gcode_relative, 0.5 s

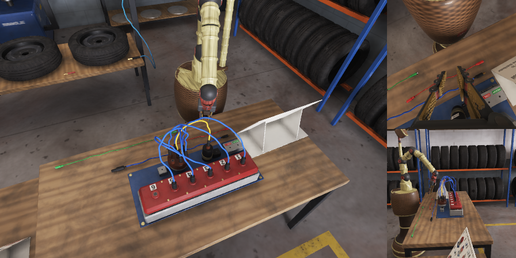R 366 -172 153, -31 17 -94, 50 87 0, 30. Base. Camera 1117 -653 1059, -58 31 -75, 46 89 1

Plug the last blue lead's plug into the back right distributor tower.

G91 G1 X19.1 Y33.7 Z-9.9 A-4.4 B-8.3 C33.7 S29.5
